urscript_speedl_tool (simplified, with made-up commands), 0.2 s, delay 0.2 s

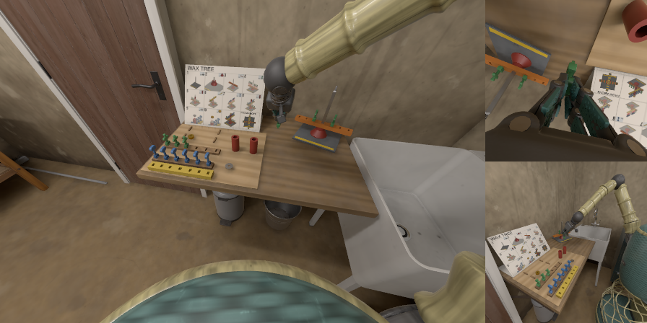R 150 305 591, 23 77 60, -93 0 36, 7. Base. Camera 477, 0 69 72, 100 0 0

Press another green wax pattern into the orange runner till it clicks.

speedl(in_tool([-0.076, -0.211, 0.067, 0.08, -0.01, 0.06]), a=5)
rq_move(254)
set_base([0.000, 0.000, 0.00])
